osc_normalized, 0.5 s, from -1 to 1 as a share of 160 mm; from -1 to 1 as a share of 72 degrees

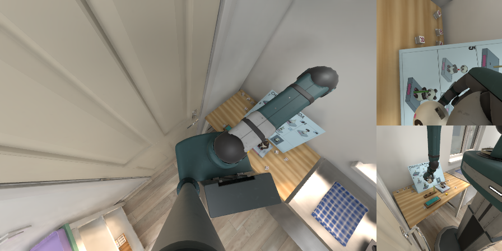R 253 -445 136, -34 -31 -89, 86 -48 -16, 30, tips 15 14 124, 15 75 125, 6 45 63. Base. Camera -5 163 1027, 36 -6 -93, -17 -98 0

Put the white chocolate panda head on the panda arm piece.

[-0.694, -0.126, 0.089, 0.024, 0.029, -0.154, 0.69, 0.000, 0.000, 0.000, 0.000, 0.000, 0.000, 0.000, 0.000, 0.000, 0.000, 0.000, 0.000]
